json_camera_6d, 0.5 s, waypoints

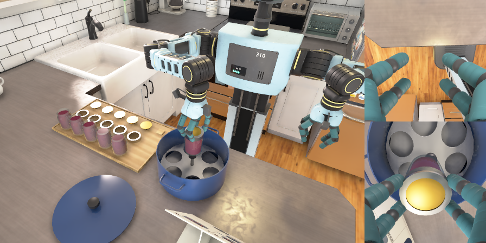R 40 32 779, -1 77 64, 66 -47 58, 47, tips 19 -31 130, 19 32 131, -19 32 131, -19 -31 131. L 438 56 776, 0 77 64, -85 -34 40, 38, tips 18 27 131, 19 -27 131, -19 -27 131, -19 27 131. Base. Camera 754, 1 -77 -64
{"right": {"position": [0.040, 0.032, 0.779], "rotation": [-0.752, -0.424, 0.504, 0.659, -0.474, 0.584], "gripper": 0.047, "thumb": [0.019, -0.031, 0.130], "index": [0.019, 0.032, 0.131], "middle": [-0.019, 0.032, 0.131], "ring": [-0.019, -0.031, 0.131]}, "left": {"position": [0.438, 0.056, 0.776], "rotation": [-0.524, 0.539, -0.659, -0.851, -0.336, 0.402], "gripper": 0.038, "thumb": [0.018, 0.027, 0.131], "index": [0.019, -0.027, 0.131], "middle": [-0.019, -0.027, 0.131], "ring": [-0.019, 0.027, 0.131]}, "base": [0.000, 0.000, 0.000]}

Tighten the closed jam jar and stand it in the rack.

{"right": {"position": [0.113, 0.045, 0.759], "rotation": [-0.866, -0.320, 0.383, 0.499, -0.546, 0.673], "gripper": 0.033, "thumb": [0.019, -0.003, 0.121], "index": [0.019, -0.010, 0.112], "middle": [-0.019, -0.011, 0.112], "ring": [-0.019, 0.010, 0.113]}, "left": {"position": [0.438, 0.056, 0.776], "rotation": [-0.524, 0.537, -0.661, -0.851, -0.335, 0.403], "gripper": 0.039, "thumb": [0.018, 0.027, 0.131], "index": [0.019, -0.027, 0.131], "middle": [-0.019, -0.027, 0.131], "ring": [-0.019, 0.027, 0.131]}, "base": [0.000, 0.000, 0.000]}
